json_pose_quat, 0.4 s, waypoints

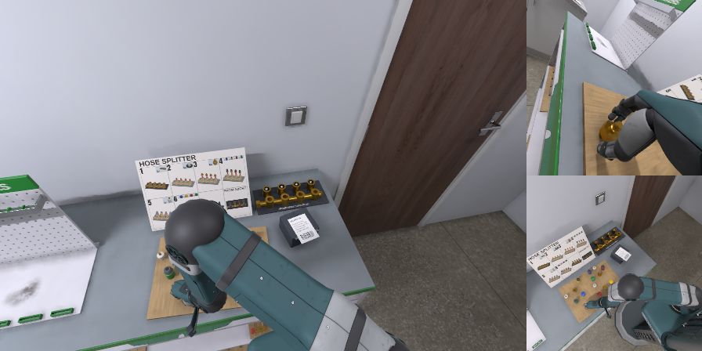R 307 419 35, 5 7 -100, 53 84 9, 43, tips 15 18 124, 24 75 125, 7 76 125. Base. Camera 20 172 928, 69 -1 -73, -2 -100 0
{"arm": {"position": [0.307, 0.419, 0.035], "rotation": [0.012, 0.279, 0.959, 0.043], "gripper": 0.043, "thumb": [0.015, 0.018, 0.124], "index": [0.024, 0.075, 0.125], "middle": [0.007, 0.076, 0.125]}, "base": [0.000, 0.000, 0.000]}

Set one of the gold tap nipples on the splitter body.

{"arm": {"rotation": [0.012, 0.278, 0.959, 0.043], "gripper": 0.034, "thumb": [0.015, 0.023, 0.124], "index": [0.024, 0.070, 0.125], "middle": [0.007, 0.072, 0.125]}}
